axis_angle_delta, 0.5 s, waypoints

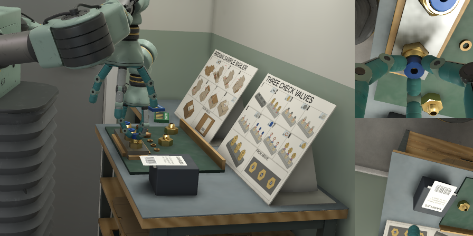R 403 -135 256, 0 0 -100, 0 100 0, 142, tips 0 -82 147, 71 41 147, -71 41 147. L 422 252 75, 0 0 -100, 44 90 0, 19, tips 0 19 146, 15 -9 146, -14 -8 146. Base. Camera 502 -1451 572, 2 97 -25, 100 0 7

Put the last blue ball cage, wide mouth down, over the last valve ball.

right position: 0.0 0.0 0.0; rotation: 0.09 -0.89 0.45 0.1
left position: 0.1 0.8 1.6; rotation: -0.28 -0.55 -0.79 0.4; gripper: 3.2; thumb: 0.0 0.7 0.0; index: 0.7 -0.4 0.0; middle: -0.7 -0.4 0.0
base: 0.0 0.0 0.0
